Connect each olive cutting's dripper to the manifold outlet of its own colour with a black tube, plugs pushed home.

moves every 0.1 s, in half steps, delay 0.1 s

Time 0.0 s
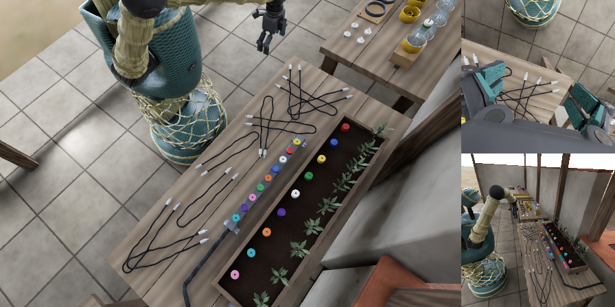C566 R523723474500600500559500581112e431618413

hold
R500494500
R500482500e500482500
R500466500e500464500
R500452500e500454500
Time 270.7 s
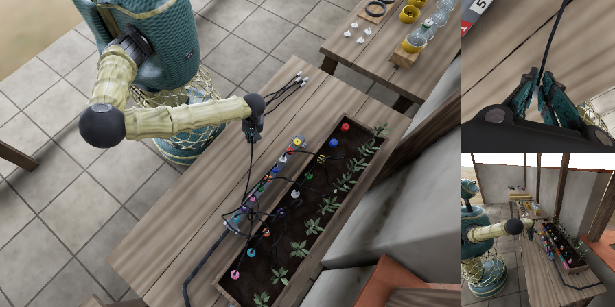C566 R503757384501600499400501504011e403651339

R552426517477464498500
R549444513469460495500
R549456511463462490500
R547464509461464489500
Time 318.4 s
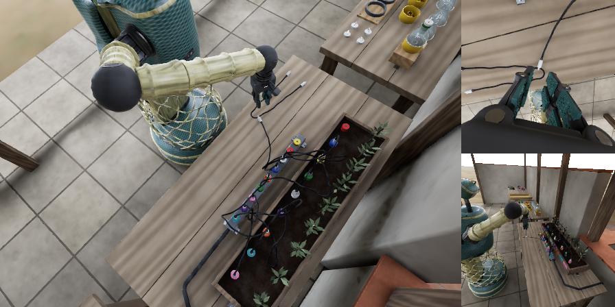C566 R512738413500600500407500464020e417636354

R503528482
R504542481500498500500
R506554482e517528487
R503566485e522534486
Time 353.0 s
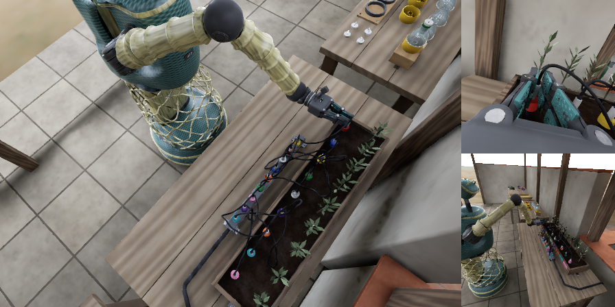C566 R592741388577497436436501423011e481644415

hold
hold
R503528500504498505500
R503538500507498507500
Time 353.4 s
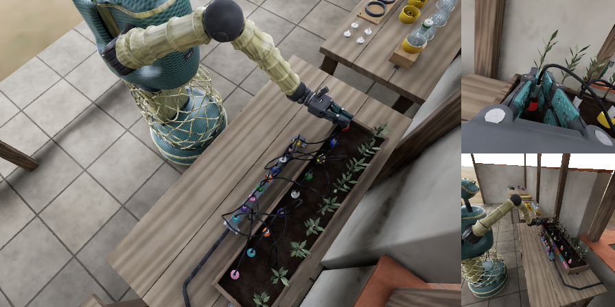C566 R592741388577498436436500423011e481644415

R504544498509500509500
R504544498507500510500
R503540500
R503536500
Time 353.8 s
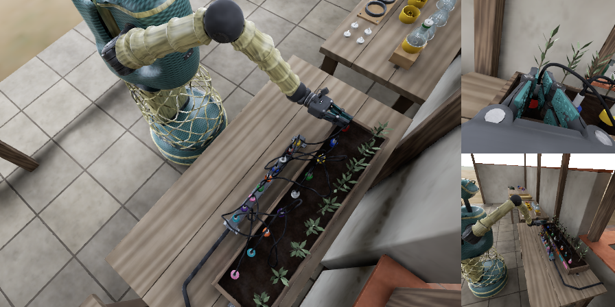C566 R592743388577500436436500423012e481645415

R502526501504500505500
R499514502502500501500e497502493
R499502502500500500500
R498494503498498499500
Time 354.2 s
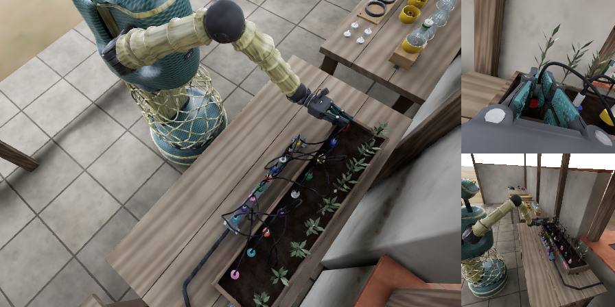C566 R592743388577499436436500423011e481645415

R498492503
hold
hold
R498492503500500497515
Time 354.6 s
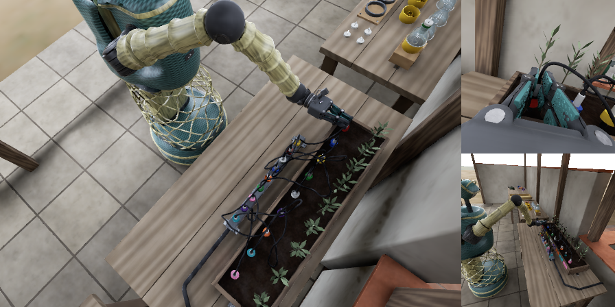C566 R592743388577499436436500423011e481645415

hold
R498492503
hold
R499502502
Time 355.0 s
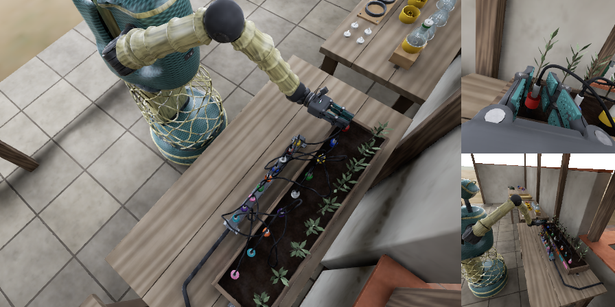C566 R592742389577498436436501423026e481644415

R493500507
R480498518
R466498527e494484508
R448500542e491478513
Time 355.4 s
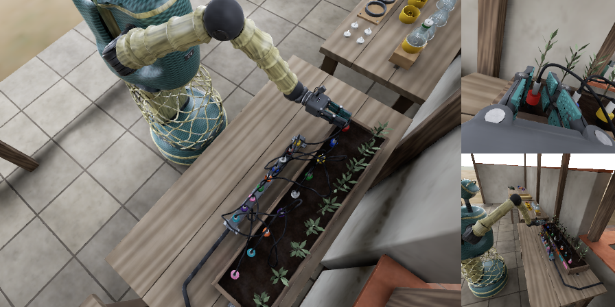C566 R588742392577498437437501423026e480642417

R432500557e488472521
R418496569e486468530
R414492571e485466531
R415486570e482464532
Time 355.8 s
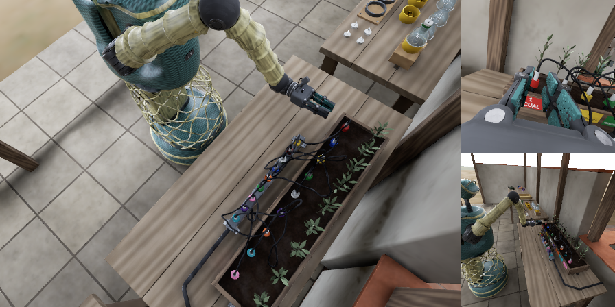C566 R571741406577498437437501423026e477635422

R418478569e479462532
R430464560e472456529
R447448546e462450522
R467444528e461452514
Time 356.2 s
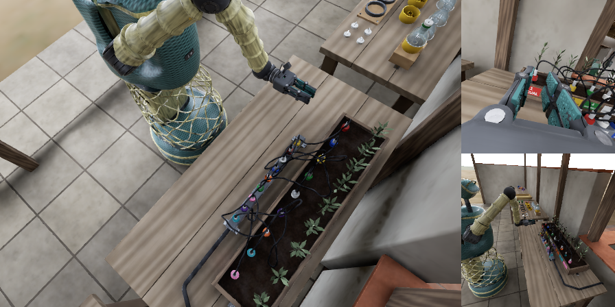C566 R556734418577498437437501423026e470625428

R483450513e465460507
R494462505e473472503
R499476502e483484500
R502486501
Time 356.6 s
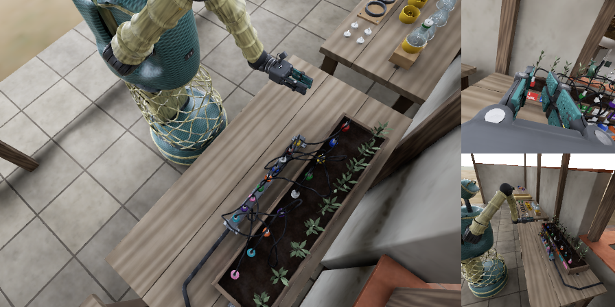C566 R554726420577498436436501423026e464619429

R502494501
R500498500
hold
hold
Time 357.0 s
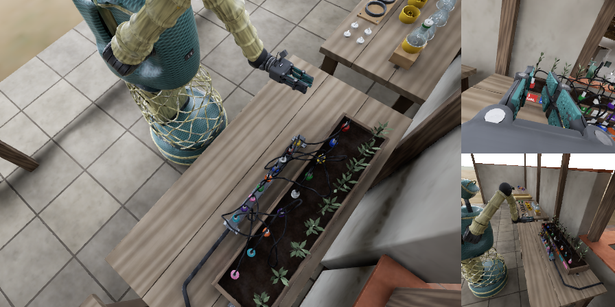C566 R554725420577498436436501423026e464618429

hold
hold
hold
hold
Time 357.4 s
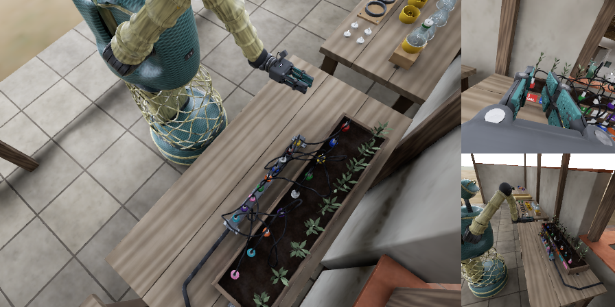C566 R554725420577498436436501423026e464618429

hold
hold
hold
hold
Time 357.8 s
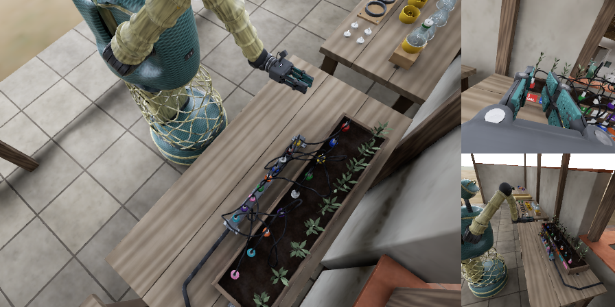C566 R554725420577498436436501423026e464618429

done
